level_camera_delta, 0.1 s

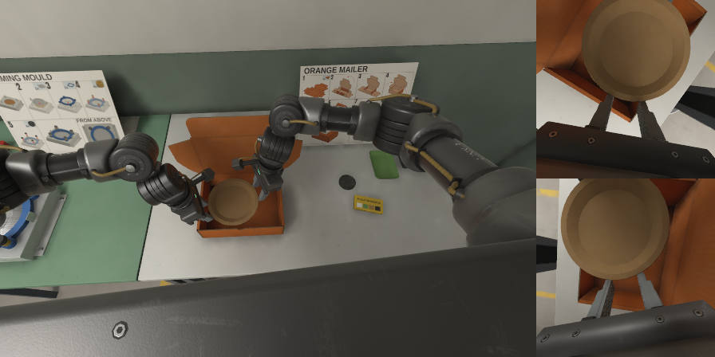R -27 653 333, -23 97 -10, -39 0 92, 39. L -182 653 266, 23 97 10, 40 0 -92, 40. Base. Head -7 60. Camera 791, 0 87 50, 100 0 0

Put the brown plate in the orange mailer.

R497499499500499501500 L503499502500501499500 B504500515 E499500
